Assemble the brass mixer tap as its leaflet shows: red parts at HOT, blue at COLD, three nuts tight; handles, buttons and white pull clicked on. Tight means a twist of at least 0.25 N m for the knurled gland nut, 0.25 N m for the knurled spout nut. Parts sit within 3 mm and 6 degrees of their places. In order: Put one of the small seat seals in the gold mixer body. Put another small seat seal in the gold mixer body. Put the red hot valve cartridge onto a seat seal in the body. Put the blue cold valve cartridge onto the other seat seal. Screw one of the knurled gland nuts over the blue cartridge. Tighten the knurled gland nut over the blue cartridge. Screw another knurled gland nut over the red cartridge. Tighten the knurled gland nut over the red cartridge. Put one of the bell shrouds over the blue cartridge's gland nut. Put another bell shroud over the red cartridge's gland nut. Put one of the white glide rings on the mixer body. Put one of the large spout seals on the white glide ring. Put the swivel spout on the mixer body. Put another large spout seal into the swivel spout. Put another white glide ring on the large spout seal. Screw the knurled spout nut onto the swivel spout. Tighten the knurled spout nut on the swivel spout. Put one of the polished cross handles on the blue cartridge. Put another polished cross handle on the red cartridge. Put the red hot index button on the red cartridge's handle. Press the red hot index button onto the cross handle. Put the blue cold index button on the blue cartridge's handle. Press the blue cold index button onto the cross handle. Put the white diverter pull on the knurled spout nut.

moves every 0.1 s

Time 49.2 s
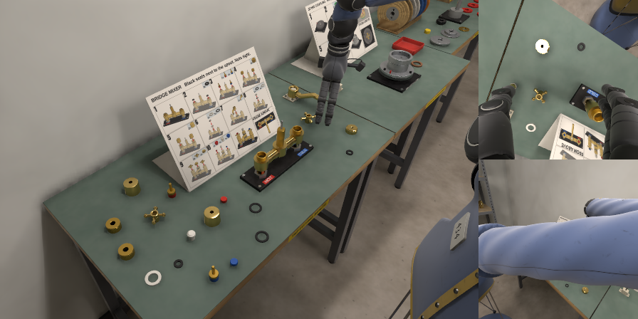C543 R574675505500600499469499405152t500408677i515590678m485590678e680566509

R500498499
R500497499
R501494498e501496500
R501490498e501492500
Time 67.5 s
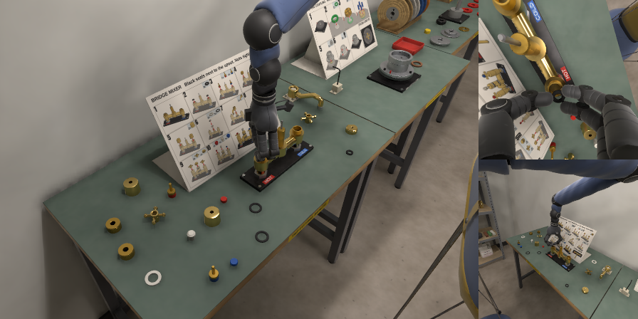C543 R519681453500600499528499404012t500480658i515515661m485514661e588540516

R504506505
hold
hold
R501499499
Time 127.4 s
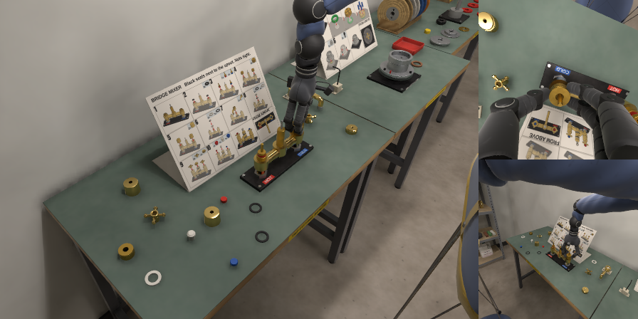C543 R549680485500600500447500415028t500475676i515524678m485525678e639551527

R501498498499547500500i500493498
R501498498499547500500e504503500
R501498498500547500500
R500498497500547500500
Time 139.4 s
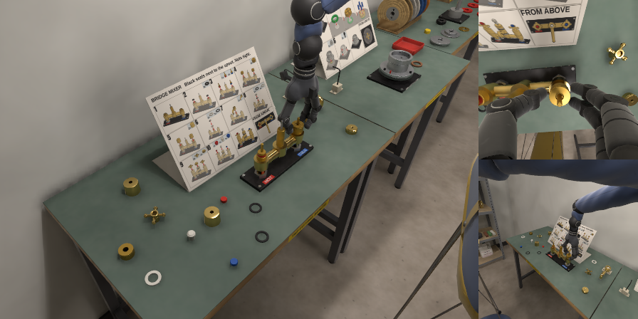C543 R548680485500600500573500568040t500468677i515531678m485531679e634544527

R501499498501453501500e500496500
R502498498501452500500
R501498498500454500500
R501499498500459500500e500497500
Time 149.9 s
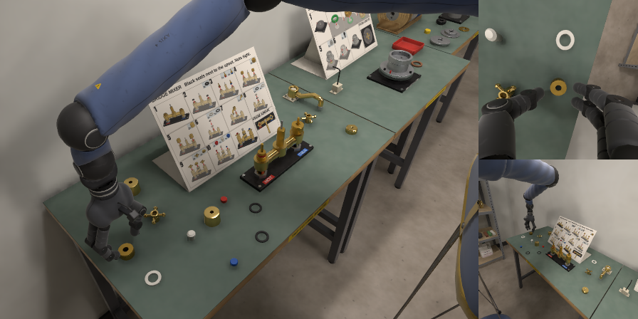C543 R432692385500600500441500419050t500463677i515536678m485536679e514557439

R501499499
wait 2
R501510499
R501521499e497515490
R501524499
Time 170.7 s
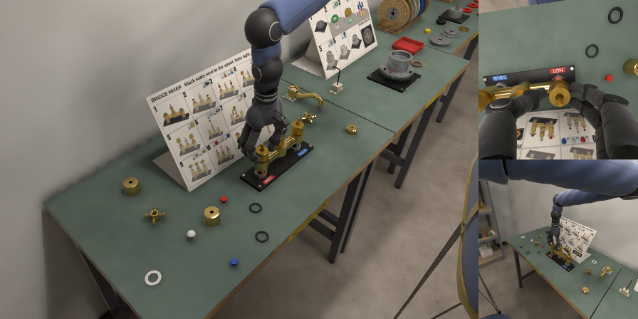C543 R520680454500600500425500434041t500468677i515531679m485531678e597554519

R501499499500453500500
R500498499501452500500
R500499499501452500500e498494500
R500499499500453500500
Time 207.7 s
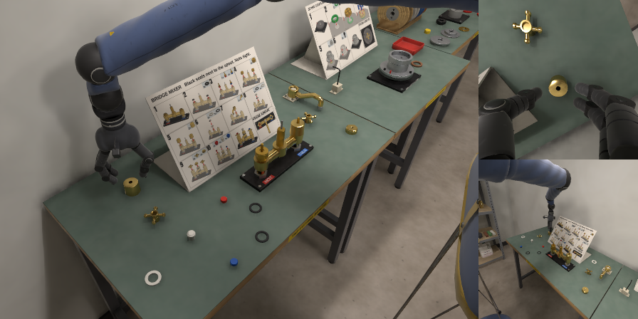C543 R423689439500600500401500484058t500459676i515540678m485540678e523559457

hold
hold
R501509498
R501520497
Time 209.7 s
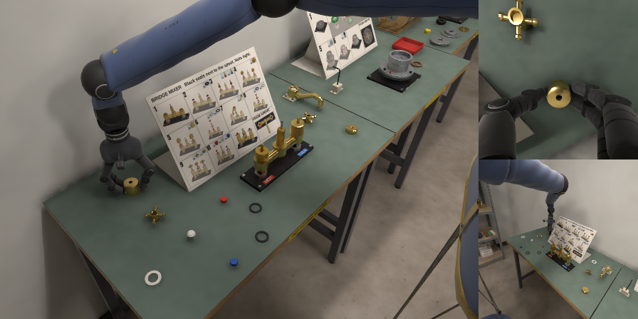C543 R424699439500600500401500484042t500467676i515532678m485532678e523566454

Rt500506499i500495500m500496500
Rt500514495i500490497m500489497
Rt500521492i500484495m500483495
R501495498t500519494i500486496m500485496
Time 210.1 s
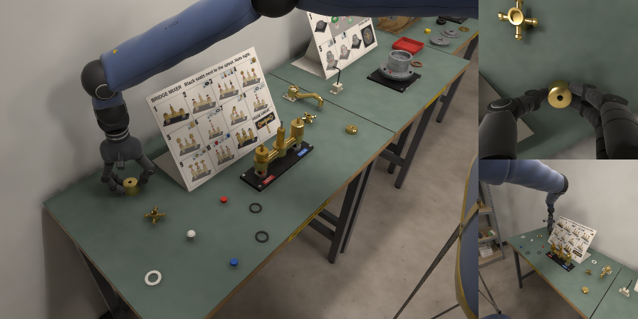C543 R424699439500600500401500484035t500471675i515529677m485530677e523566454

R501487498i500486496m500485496
R506479497t500517495e500487505
R515474495t500516495i500487497m500486496e507481516
R527471493500499500500t500515495i500488497e513480527
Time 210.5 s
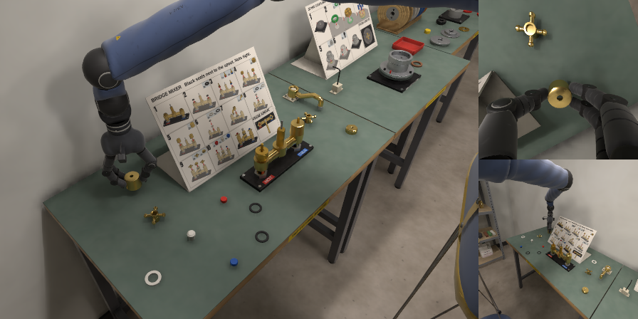C543 R426692438499600500401499484035t500471676i515529677m485530677e525559460

R538472492t500514496i500489497m500487497e520482534
R544474493499498499500e524482535
R547476494499498499500t500513496m500488497e525484534
R548479496499498499500i500490497e527486533
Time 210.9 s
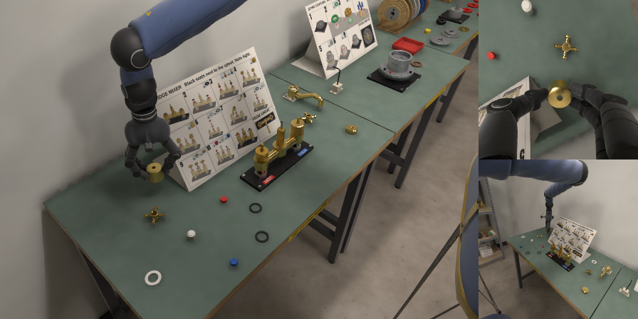C543 R447680436499600500402499481035t500471676i515529677m485530678e537550477

R548481497500498499500t500513496m500489497
R548481499500498498500
R549482501499497498500e529489528
R550483504499497499500t500512497i500491498
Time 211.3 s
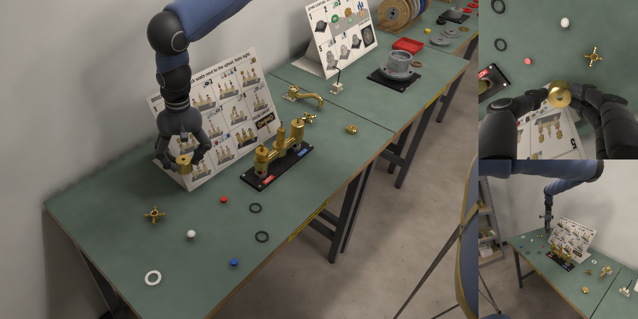C543 R469673436499600500403499477036t500471676i515529677m485530678e550544491

R550484506500498499500
R549484508500498498500e533488526
R548485509499498499500e534490523
R548486511499498499500e538492524
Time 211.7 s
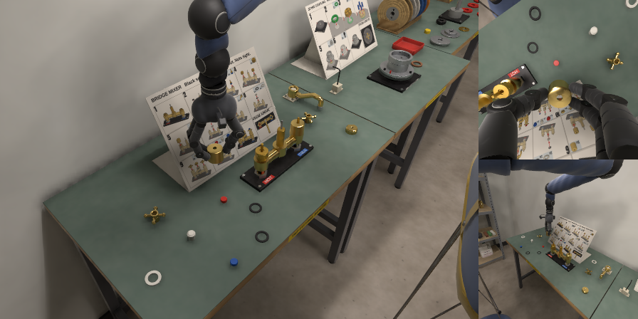C543 R487667440499600500403499475036t500471676i515529678m485530678e566538503

R549488513500498498500t500511497i500492498m500491498e538495523
R547486516500498499500e542492523
R547490518500498499500t500510497i500493498e544494522
R544494518e543498520
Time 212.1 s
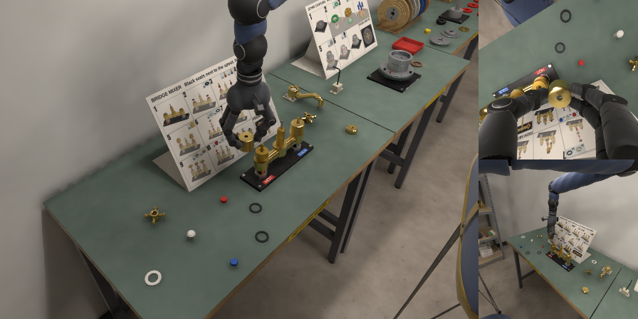C543 R511662449499600500404499472036t500471676i515529678m485530678e584535514

R535495517e537499516
R524503512e526504511
R512511506e510508504
R504516501
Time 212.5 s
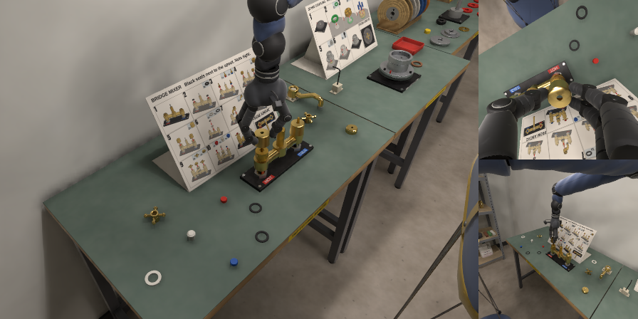C543 R519664454500600500404500472036t500471676i515529678m485530678e595536518

R501517499
R501513499
R501505499
hold
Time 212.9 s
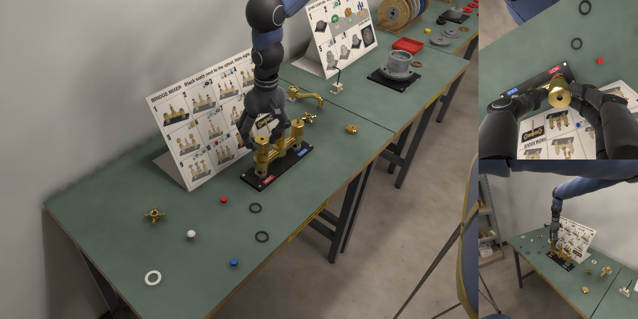C543 R520670454500600500404500472036t500471676i515529678m485530678e594540518

hold
hold
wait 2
R500498498
R500498498
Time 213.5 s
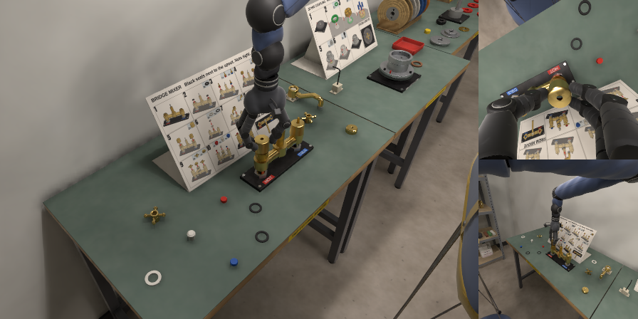C543 R520670454500600500404500472036t500471676i515529678m485530678e594540518

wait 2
R501499499
R502501500
R502503499
R501504499
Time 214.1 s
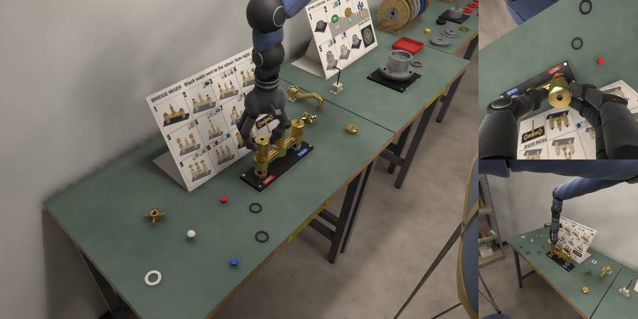C543 R520671454500600500404500472036t500471676i515529678m485530678e594540518

R500504499
R500505498
R500508498
R501511499
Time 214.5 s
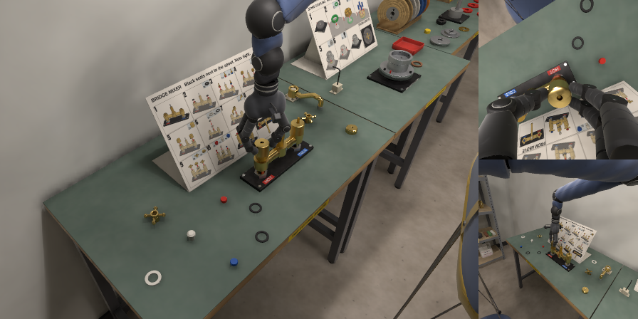C543 R520674454500600500404500472036t500471676i515529678m485530678e594542518

R501511499e500507500
R500508499e499504500
R500505498
R501505498
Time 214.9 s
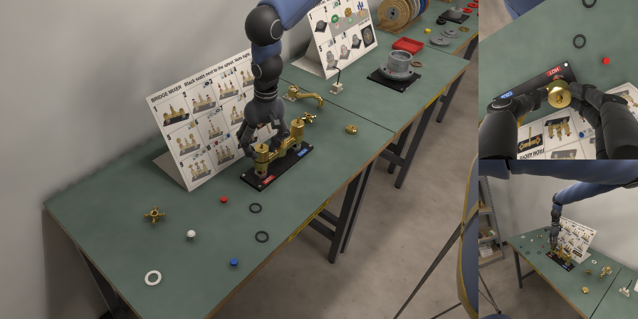C543 R520679454500600500404500472036t500471676i515529678m485530678e593544518

hold
hold
R501499499
hold
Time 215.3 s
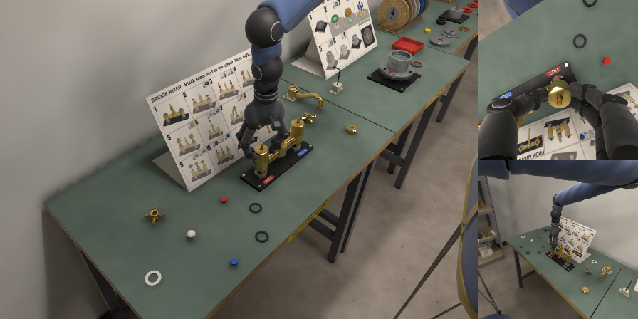C543 R520680454500600500404500472036t500471676i515529677m485530678e593545518

Rt500508498i500495499m500493498
Rt500503500i500498500m500498500
Rt500499500i500501500m500501500
Rt500498500i500502500m500502500
Rt500497500i500503500m500503500
Rt500496500i500504500m500504500
hold
Rt500497500m500501500
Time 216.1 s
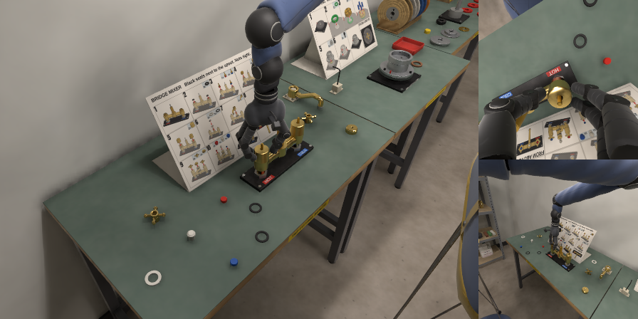C543 R520680454500600500404500472046t500466677i515533678m485534678e593545518

R500497499
R500489499i500501500
R501479498t500499500
R501472498500499500500m500501500
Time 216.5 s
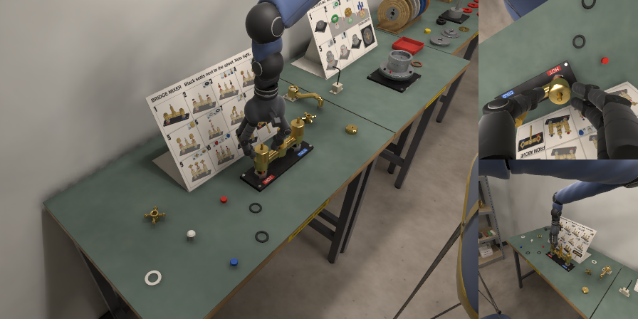C543 R520677454500600500404500472048t500464677i515534678m485535678e594543518

R501467499500497500500e506481501
R506462503500493500500e513476503
R511459507500489500500
R515464511500488500500
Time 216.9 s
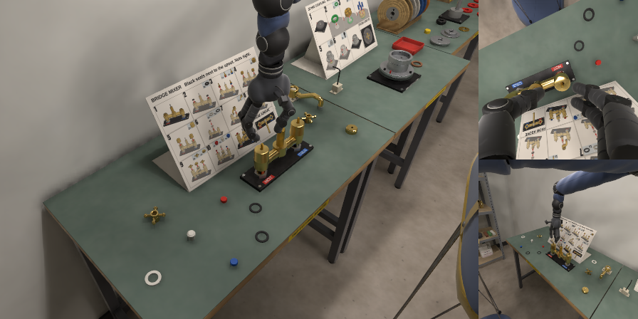C543 R522660456499600500407499462049t500464677i515535678m485535678e600533520

R518475513500490499500
R516489511500494499500
R511499507
R505502502501499499500
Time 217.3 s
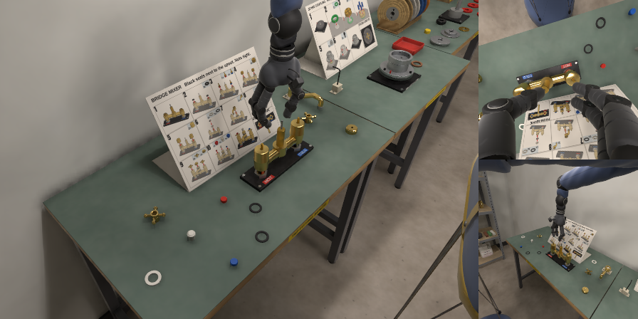C543 R529654461499600500412499453049t500464677i515535678m485535678e610530522

hold
R500499498
hold
hold
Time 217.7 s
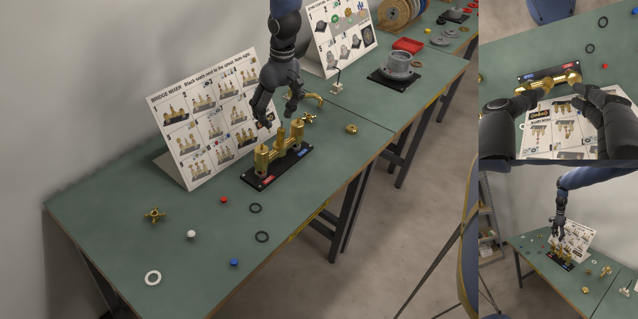C543 R529655462500600500412500453049t500464677i515535678m485535678e609530522

hold
R501499499
R501499499
hold
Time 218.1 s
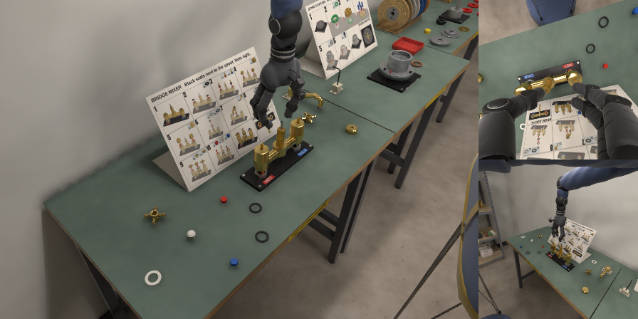C543 R529655462500600500412500453049t500464677i515535678m485535678e609531522

hold
Rt500497501i500503501m500502501
Rt500484505i500516504m500516504
Rt500469505i500536504m500535504
Rt500456501i500542501m500542501
Rt500459495i500539496m500539496
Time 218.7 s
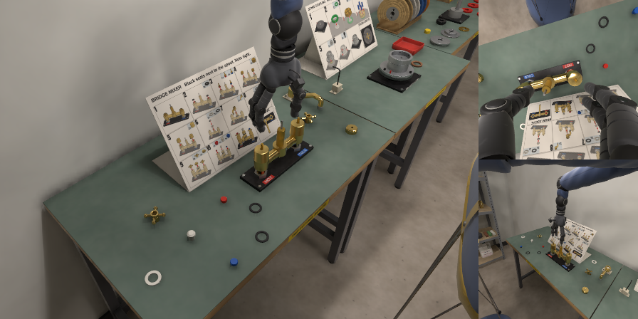C543 R529655462500600500412500453109t500434682i515566683m485566683e609531522

Rt500475495i500524496
Rt500488496i500513497m500513497
hold
hold
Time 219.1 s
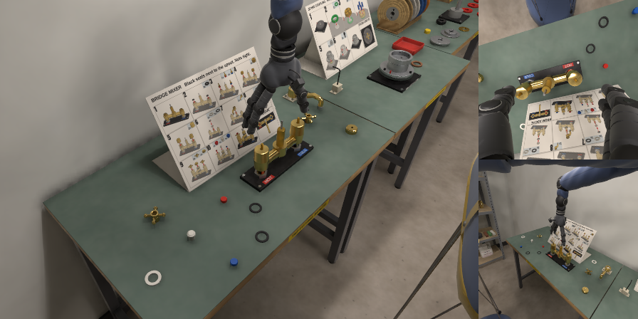C543 R529655462500600500412500453152t500409677i515590679m485590678e609531522

R502493509500498500500t500508500i500492500m500491500
R505488522500495500500t500512500i500488500m500487500e523494505
R510489535500489501500t500512500e534494506
R513493544500483501500t500509499i500490499m500490499e538498506
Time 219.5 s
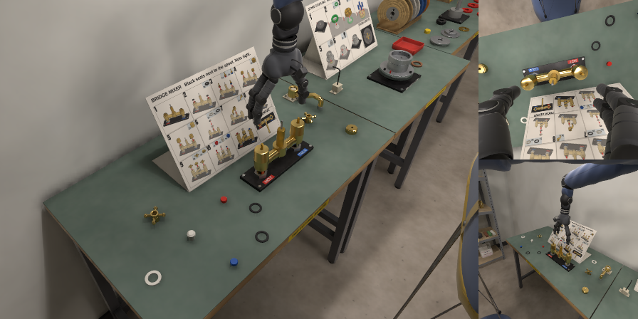C543 R531651471500600500416500445137t500420677i515579679m485579679e618528524

R517500548500478500500t500507499i500490499m500489499
R517506549501474500500t500506500i500489500m500489500
R516513547501472500500t500506500i500489500m500488500
R514517546501470500500t500507500i500488500m500488500e524507502
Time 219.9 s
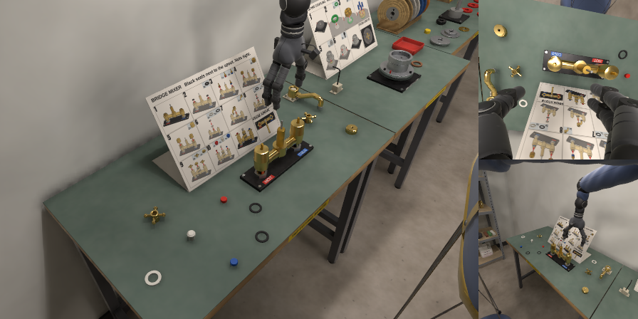C543 R538654493500600499443499418116t500428677i515567678m485566678e634531526

R513521545502469500500t500507500i500489500m500488500e520506502
R510523544502468501500t500508500i500488500m500488500e514508501
R508525544501468501500t500508500i500488500m500488500e509508501
R505527543501469500500t500509500i500488497m500488495e503517501
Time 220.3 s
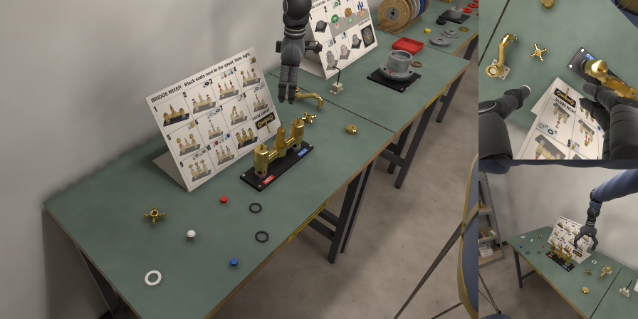C543 R542665513500600499488499401092t500437677i515553678m485551678e640533527

R501528542502470500500t500509500i500488491m500488489e498522501
R499531539502472501500t500510500i500488486m500487483e494517501
R494530538501474501500t500509500i500492488m500496493
R490533536501476501500t500512493m500496492
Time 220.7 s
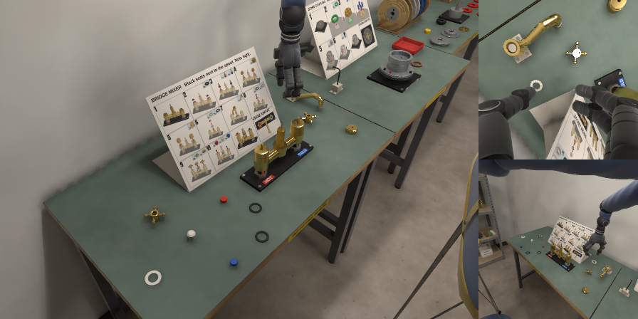C543 R541679532501600499531499405065t500448677i515537665m485536664e636540527

R485535531502480501500t500512488i500498495
R481534527502484501500t500512484m500498496
R482529518501491501500t500509493i500497497m500498498
R486521508t500506502i500494498m500495499e481522497
